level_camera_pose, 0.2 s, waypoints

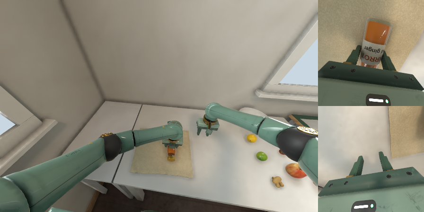R 281 586 386, 0 100 -1, -99 0 14, 46. L 77 634 330, 1 99 14, 99 0 -10, 56. Base. Head 8 42. Camera 659, 0 67 74, 100 0 0
R570647347500600499401500514046 L519659332501599514599500490056 B500500500 E500500

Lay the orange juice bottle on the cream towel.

L519659333501599514599500490062 E501500
